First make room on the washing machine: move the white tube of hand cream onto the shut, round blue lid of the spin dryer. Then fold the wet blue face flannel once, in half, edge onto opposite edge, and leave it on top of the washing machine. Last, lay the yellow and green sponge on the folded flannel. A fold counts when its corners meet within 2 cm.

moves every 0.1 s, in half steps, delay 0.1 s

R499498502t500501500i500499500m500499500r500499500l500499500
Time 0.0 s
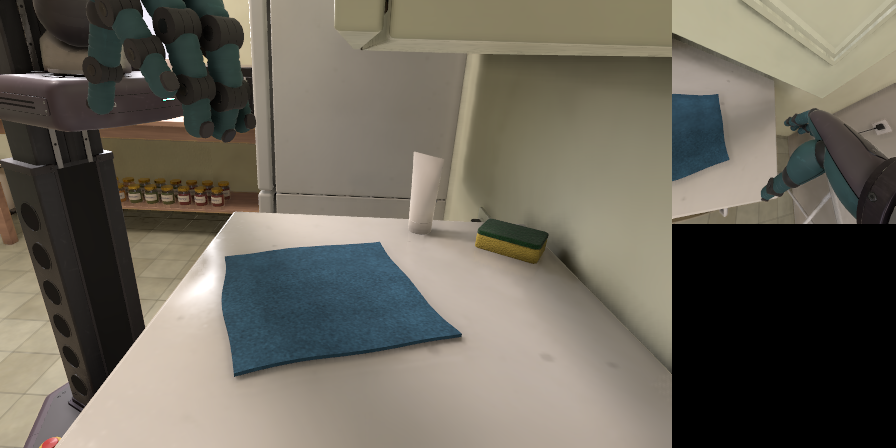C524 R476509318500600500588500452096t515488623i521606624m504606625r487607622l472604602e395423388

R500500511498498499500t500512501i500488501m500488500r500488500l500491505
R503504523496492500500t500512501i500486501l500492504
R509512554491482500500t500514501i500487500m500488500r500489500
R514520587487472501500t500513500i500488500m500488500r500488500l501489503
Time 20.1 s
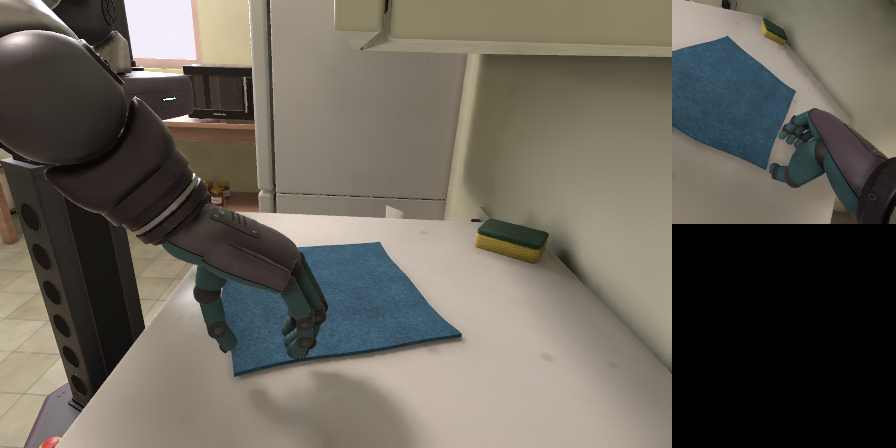C524 R486561328500600500597500526041t515519624i521575625m504575625r487575622l472577609e398465362

R479530513
R482532512
R488524508
R494514504
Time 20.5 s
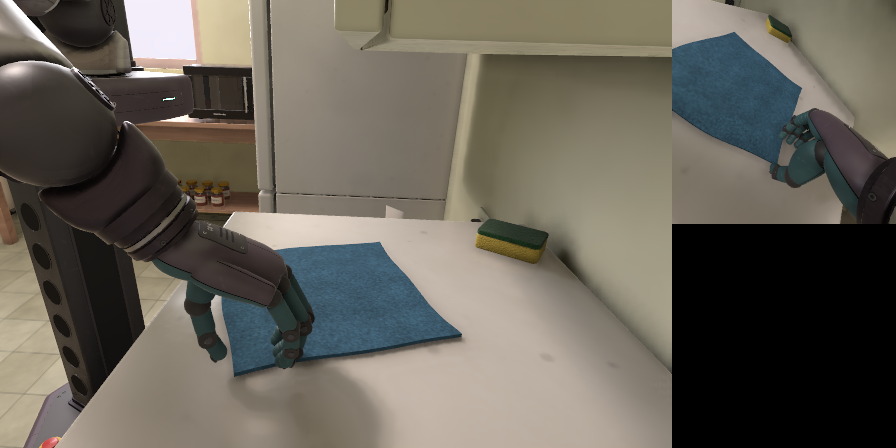C524 R483566330500600500597500526041t515519624i521575625m504575625r487575622l472577609e396467362

hold
hold
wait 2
R499500502
R499504502
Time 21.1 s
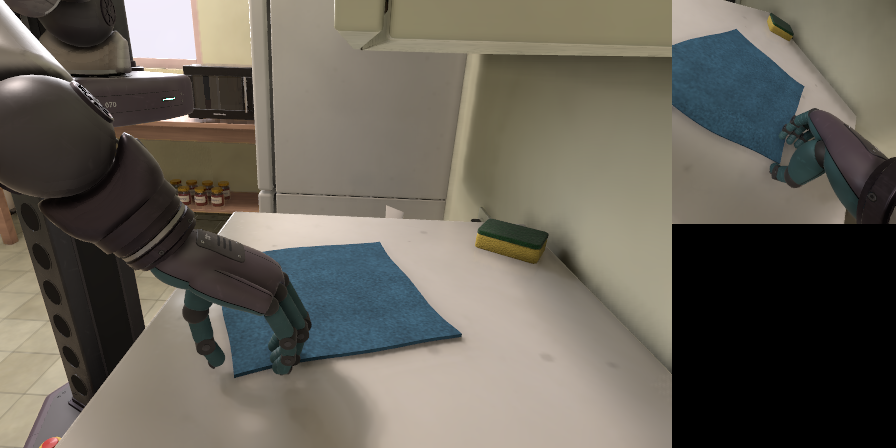C524 R483567330500600500597500526041t515519624i521575625m504575625r487575622l472577609e396468362

R499508502
R499510502
R499510502
R499510502i499499500
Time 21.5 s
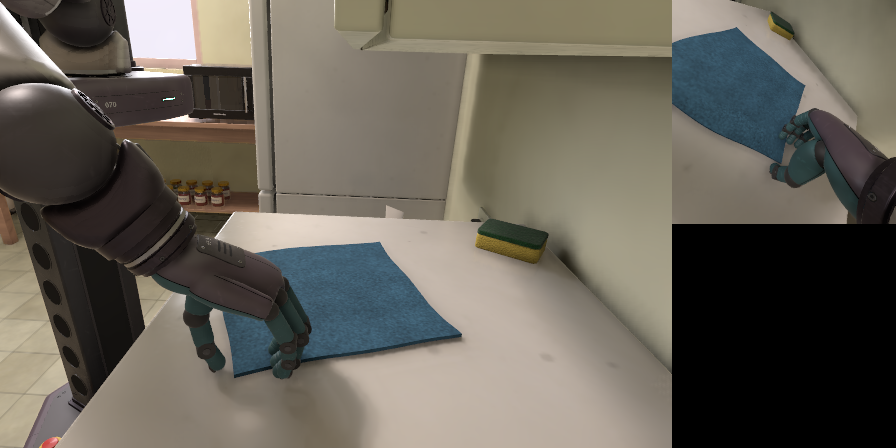C524 R483568330501600500597499526040t515519624i521575625m504574625r487575622l472577609e396469361

R499498502
hold
Rm501500501
hold
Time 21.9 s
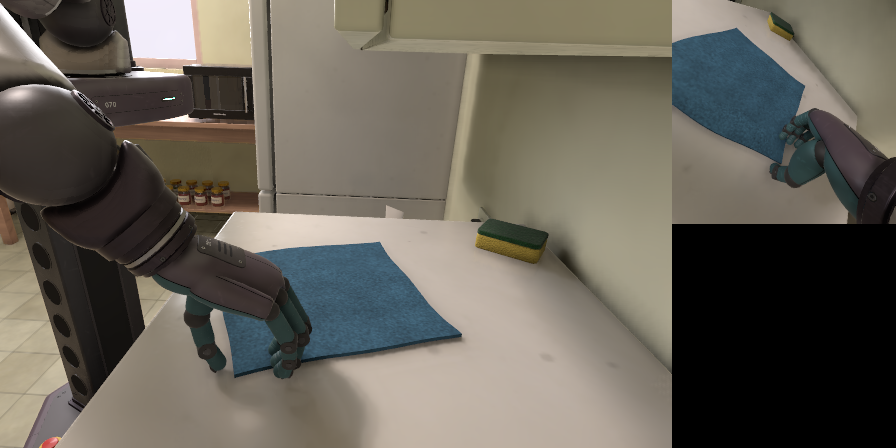C524 R483568330501600501597499526040t515519624i521574625m504574625r487575622l472577609e396469361

hold
Rm500501500
R497500501
R490500502
R481502503499502502500
R465502504499506502500
R452502505499512502500
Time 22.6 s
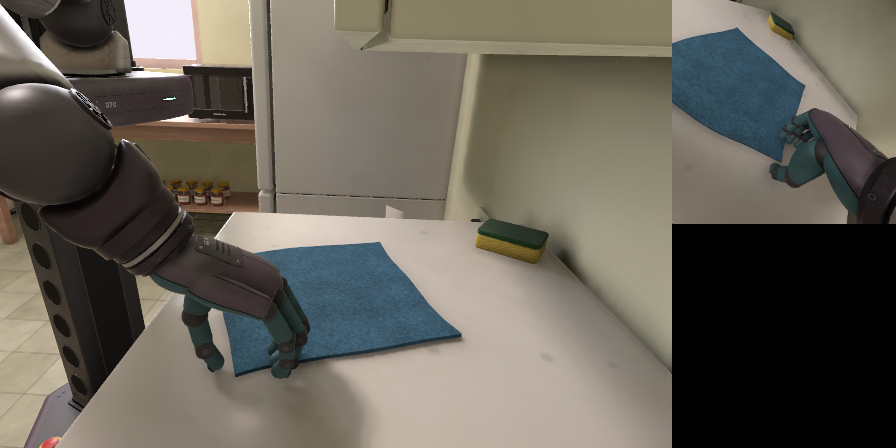C524 R482568330500600500597499525041t515519624i521576626m504575625r487575622l472577609e395468362

R440502506500514500500i501498500m500499500
R436502506500516500500
R434500506499516502500i501497499
R436500506499516502500i500496499
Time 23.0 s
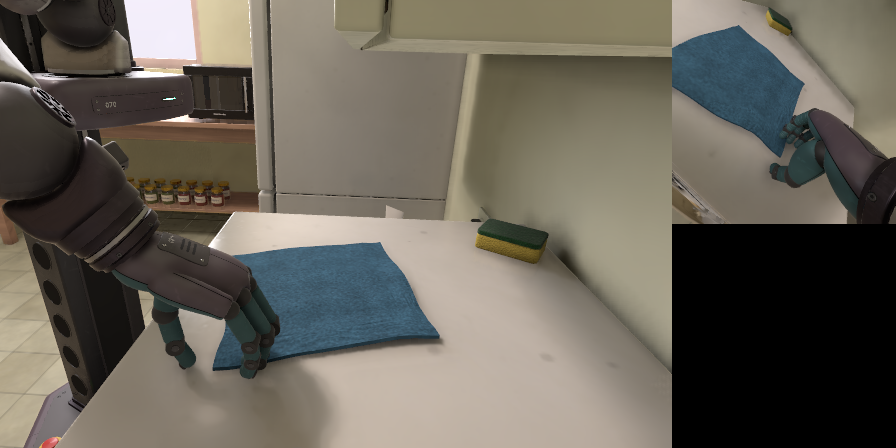C524 R474568330501600500598499518042t515519624i521577626m504575625r487575622l472577609e387464363

R436500506499516502500
R436500506499516502500i499496500m500498500
R434500506499516502500i499495500
R436500506499516502500
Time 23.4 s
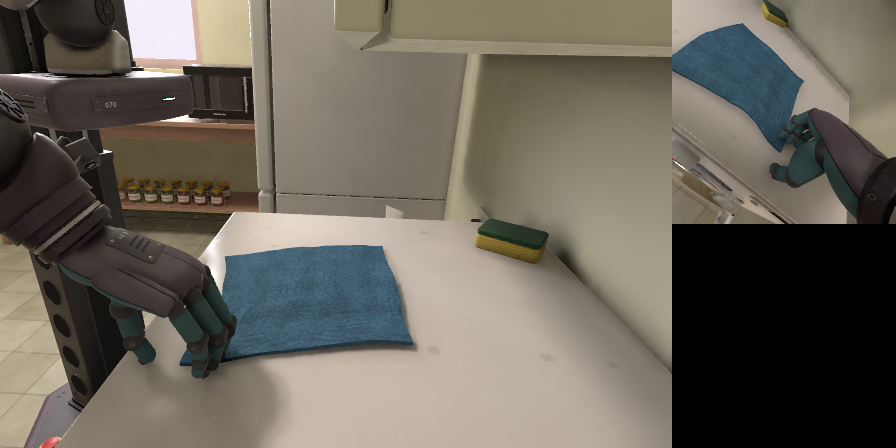C524 R464568331500600500600500509041t515519624i521576625m504574626r487575622l472577609e379461365

R437500505500516500500
R438502505500516500500
R441502504500514500500i500495499m499500499
R450500504499512502500
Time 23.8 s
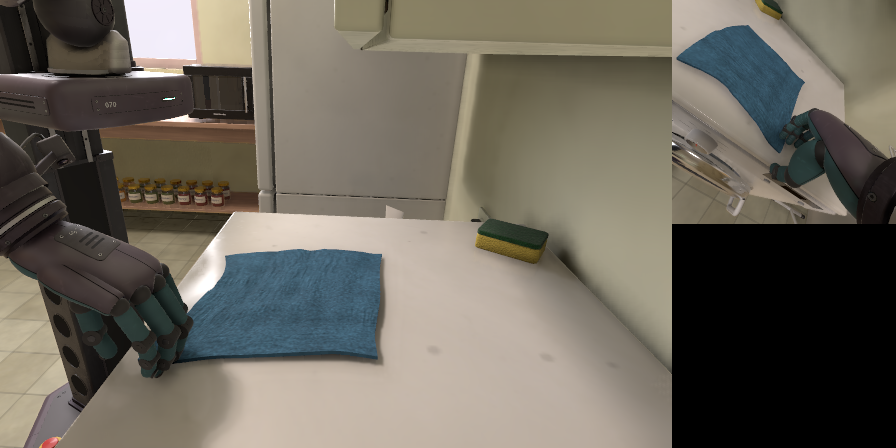C524 R454568332500600500600500500040t515519624i521576626m504574625r487575622l472577609e372458367

R462500503499508502500
R473500501499506502500i499494499m500501500
hold
hold
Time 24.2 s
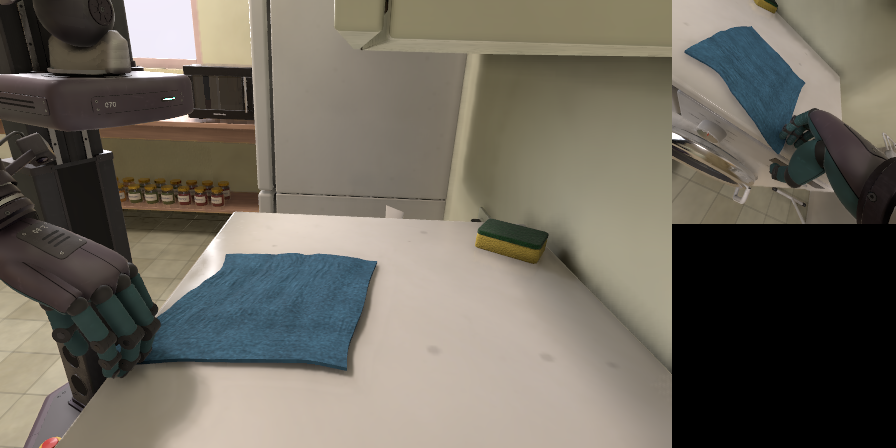C524 R448568332500600500600500495040t515519624i521575625m503574625r487575622l472577609e368457369

Rm501500501
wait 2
Ri500495500
Re518488499
Re533476499
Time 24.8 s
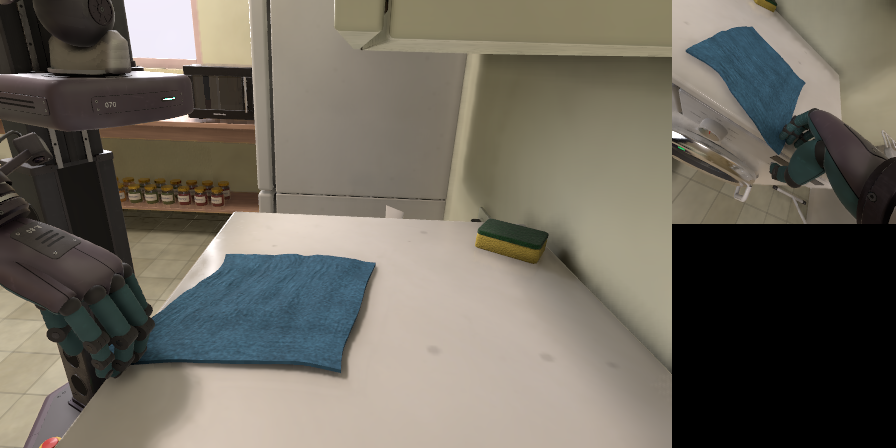C524 R448568332500600500600500495040t515519624i521574625m504574625r487575622l472577609e368456369

Re546468501
Re549466502
Rm500501499e551468503
Re556468503
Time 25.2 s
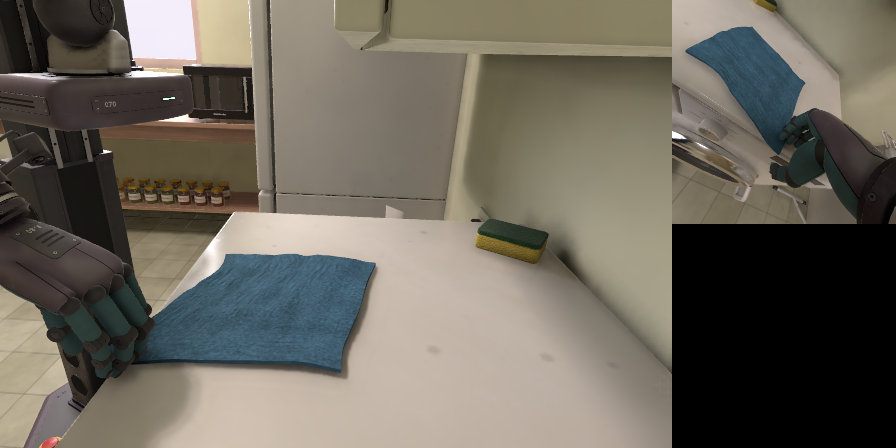C524 R448568332500600500600500495040t515519624i521574626m504574625r487575622l472577609e375451369

Rm499501500e557470504
R499500502500500500500e549476504
R497498501500500496500e519490502
R497496503499500487500m500499500e478510499
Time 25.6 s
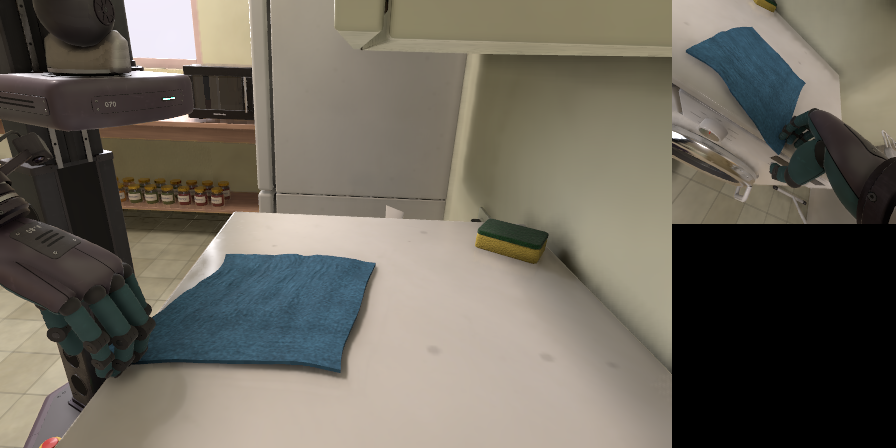C524 R448568332500600500600500495040t515519624i521574626m503575625r487575622l472577609e382448370

R495498502499500473500i500496499
R494502504497500462500
R495506502496500455500i500500499
R495508502497500453500i500503500
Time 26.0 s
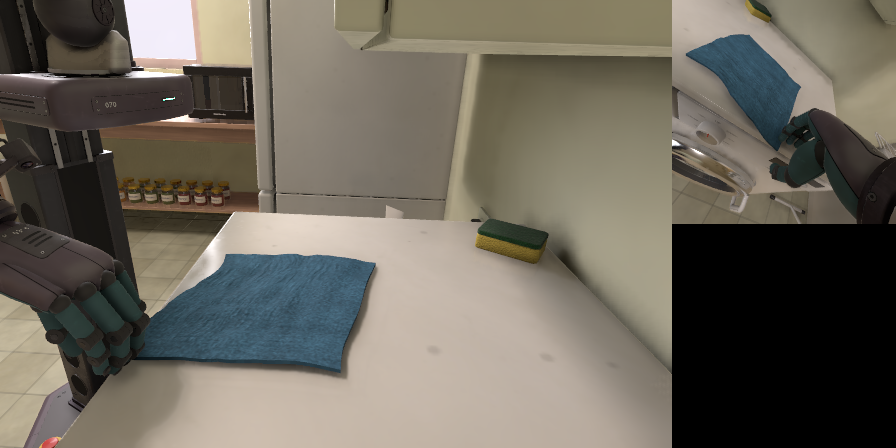C524 R447568332514599499599486495038t515519624i521570625m503574625r487575622l472577609e368456369

R496510500497500453500i500504501
R496510500497500453500
R497512501497500453500
R497512501495500452500
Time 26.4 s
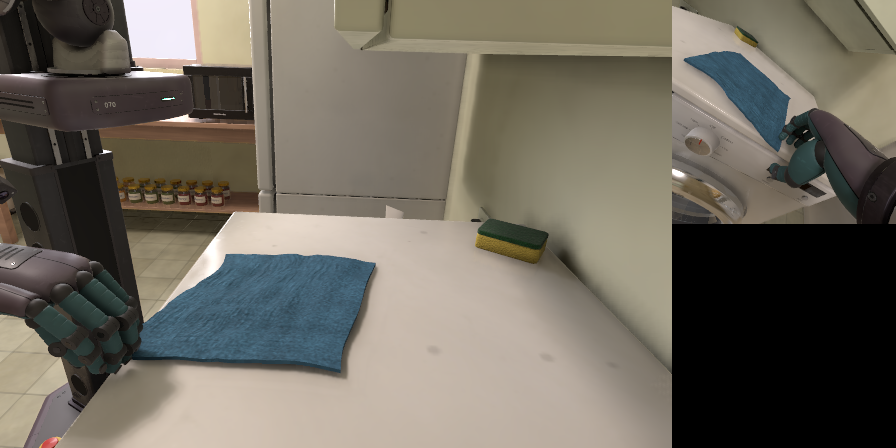C524 R448570332539592498592461495040t515519624i521574625m503574625r487575622l472577609e352474371

R499512502495502452500
R501514503495502452500
R503514503497500453500e472614523
R504514502498500455500e487608518
